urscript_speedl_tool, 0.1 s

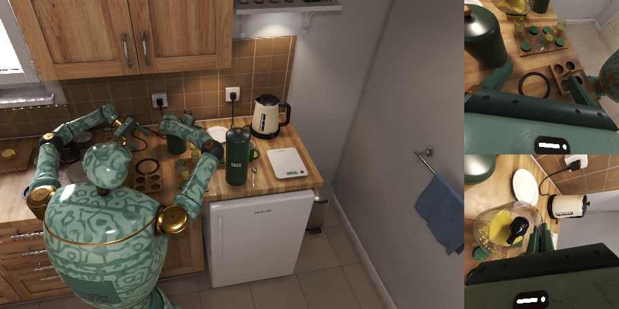R -143 1007 1318, 55 55 63, 37 -84 40, 3. L -423 1053 1262, 74 62 -25, -29 -5 -96, 110. Base. Camera 1215, 2 67 74, 100 -2 0

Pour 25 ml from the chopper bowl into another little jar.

speedl(in_tool([0.003, -0.059, -0.085, 0.00, 0.07, -0.05]), a=5) # right
rq_move(255) # right
speedl(in_tool([0.000, 0.000, 0.000, 0.00, 0.00, 0.00]), a=5) # left
rq_move(1) # left
set_base([0.000, 0.000, 0.00])
